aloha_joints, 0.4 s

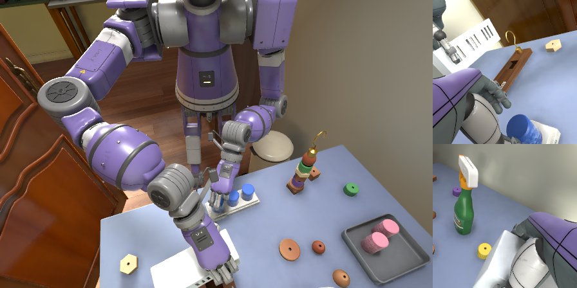R joints 97 25 -99 80 -113 40 -130, 580 13 199, -9 23 -97, 93 36 0, 63, tips 15 7 124, 21 85 125, 4 86 125, -13 86 122. L joints 17 14 -35 121 0 -68 19, 396 12 105, 14 -7 -99, -91 37 -15, 46, tips 15 -15 125, 24 -76 125, 6 -76 125, -10 -42 56. Torso joints 500. Base. Camera 717 -1 747, -65 3 -76, 7 100 -2
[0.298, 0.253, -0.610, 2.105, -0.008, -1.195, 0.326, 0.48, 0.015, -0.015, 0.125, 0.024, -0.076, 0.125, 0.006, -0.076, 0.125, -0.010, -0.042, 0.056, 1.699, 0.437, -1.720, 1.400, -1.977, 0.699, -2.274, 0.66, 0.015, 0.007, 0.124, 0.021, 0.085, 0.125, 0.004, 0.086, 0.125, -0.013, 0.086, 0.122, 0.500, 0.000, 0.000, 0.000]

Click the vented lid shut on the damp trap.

[0.312, 0.439, -0.411, 2.333, 0.274, -1.270, 0.287, 0.66, 0.015, -0.008, 0.125, 0.024, -0.085, 0.125, 0.006, -0.085, 0.125, -0.010, -0.040, 0.065, 1.702, 0.444, -1.724, 1.453, -2.040, 0.722, -2.195, 0.50, 0.019, 0.057, 0.110, 0.021, 0.055, 0.119, 0.005, 0.070, 0.123, -0.012, 0.080, 0.121, 0.500, 0.000, 0.000, 0.000]
